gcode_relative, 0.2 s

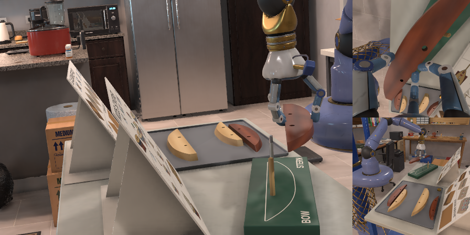R 388 359 163, -8 1 -100, 95 -32 -8, 45, tips 0 -47 147, 12 18 141, -12 18 142. Base. Camera 780 1428 441, -14 -97 -22, -98 16 -9

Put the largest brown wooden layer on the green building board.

G91 G1 X-3.4 Y13.4 Z-0.4 A0.0 B0.0 C0.0 S30.2
